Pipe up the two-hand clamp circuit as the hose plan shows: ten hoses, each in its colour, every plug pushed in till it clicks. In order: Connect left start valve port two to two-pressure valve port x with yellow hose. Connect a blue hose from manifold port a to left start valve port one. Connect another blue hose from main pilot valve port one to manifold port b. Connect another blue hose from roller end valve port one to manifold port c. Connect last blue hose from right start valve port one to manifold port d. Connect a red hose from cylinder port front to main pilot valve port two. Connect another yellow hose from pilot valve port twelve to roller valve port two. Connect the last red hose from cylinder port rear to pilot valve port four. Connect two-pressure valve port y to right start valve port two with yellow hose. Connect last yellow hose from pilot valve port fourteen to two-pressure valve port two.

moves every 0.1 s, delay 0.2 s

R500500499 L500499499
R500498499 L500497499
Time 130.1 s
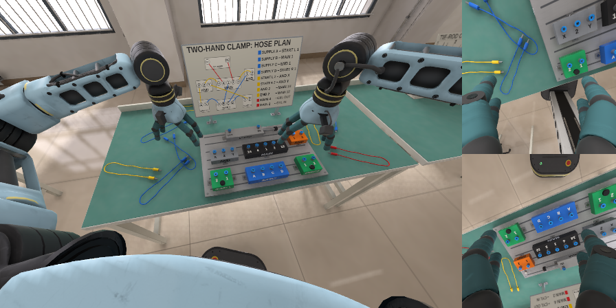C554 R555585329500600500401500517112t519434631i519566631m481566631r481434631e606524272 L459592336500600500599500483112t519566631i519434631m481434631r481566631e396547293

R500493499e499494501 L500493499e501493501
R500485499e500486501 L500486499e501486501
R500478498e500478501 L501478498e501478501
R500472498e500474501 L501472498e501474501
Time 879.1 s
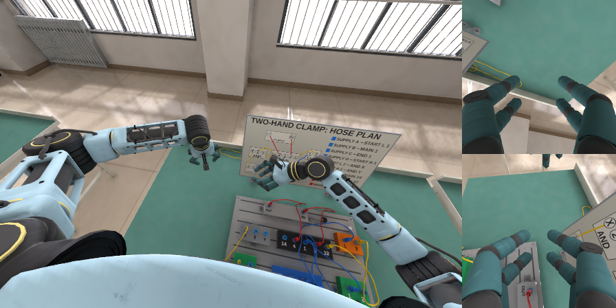C554 R529635323431569522530500595022t519481631i519519631m481519631r481481631e606599245 L476631343492598517411500454051t518534631i519466631m481466631r481534631e410571301

L513496505488457490500
L512497506489457487500
L511497506491458485500e501505498
L511496507492458482500
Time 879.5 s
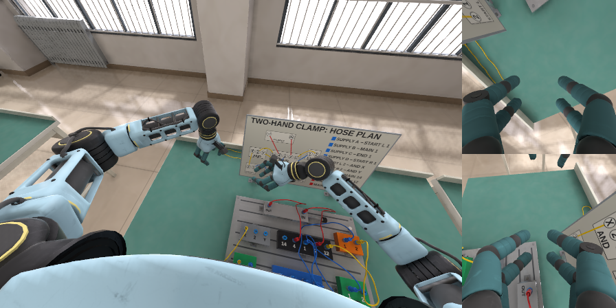C554 R529635323431569522530500595022t519481631i519519631m481519631r481481631e606599245 L481630345501600499448500415051t518534631i519466631m481466631r481534631e416574303

L509496506493459479500
L508496506496461475500
L507497505499464473500
L506497503502468474500
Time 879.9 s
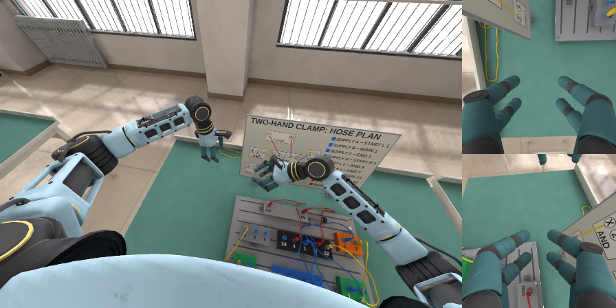C554 R529635323431569522530500595022t519481631i519519631m481519631r481481631e606599244 L485629348524597497491500400051t518534631i519466631m481466631r481534631e413577300

L505497502503472476500
L504497501504478481500
L503498500504485486500
L502499499503492492500
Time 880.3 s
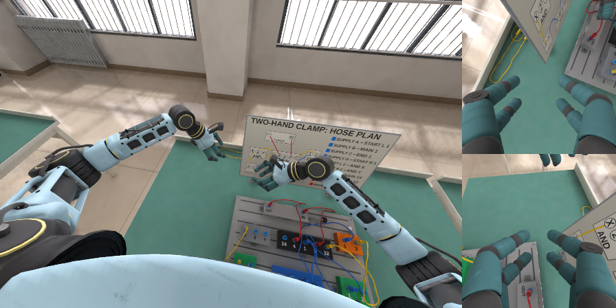C554 R529635323431569522530500595022t519481631i519519631m481519631r481481631e606599245 L488628350551585515530500405051t518534631i519466631m481466631r481534631e404581291

hold
hold
hold
L500499499500500500500
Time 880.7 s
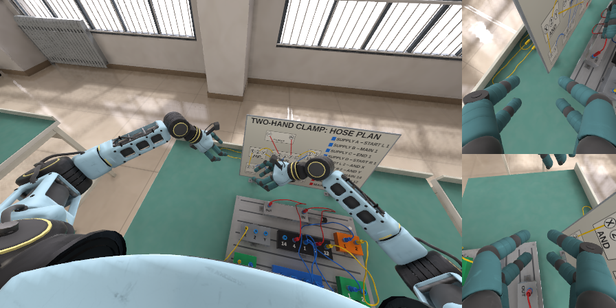C554 R529635323431569522530500595022t519481631i519519631m481519631r481481631e606599245 L488628350554582519534500406051t518534631i519466631m481466631r481534631e401581288

hold
Re500502501 Le500499502
Re501504502 Le499501503
R500499499
Re501507502 L500499499e500506502
Re501508503 L500498499e500507502
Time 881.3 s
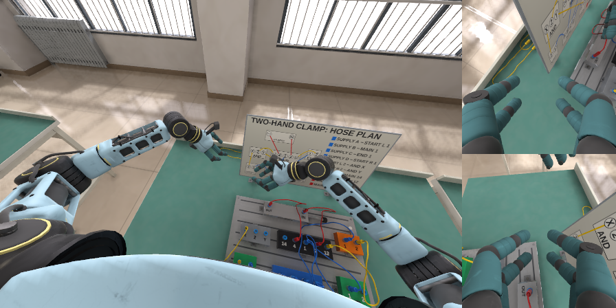C554 R529633323431569522530500595022t519481631i519519631m481519631r481481631e606599245 L488627350554582519534500406051t518534631i519466631m481466631r481534631e401580289

Re502510503 Le500509502
Re502510504 Le500510502
R500499499e502512504 Le500511502
Re502513504 Le500512503
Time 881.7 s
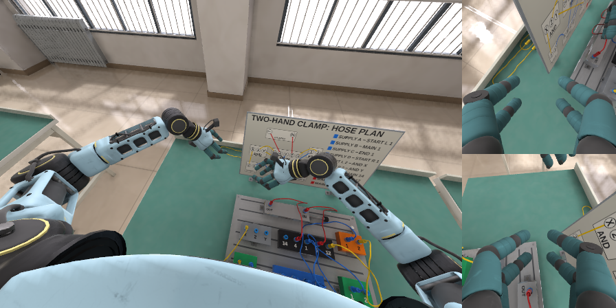C554 R529629323431569522530500595022t519481631i519519631m481519631r481481631e607598246 L488622350554582520534500406051t518534631i519466631m481466631r481534631e400579289

Re502514505 Le500513503
Re502515505 Le500514504
Re502517506 Le500515504
Re502517507 Le500516504
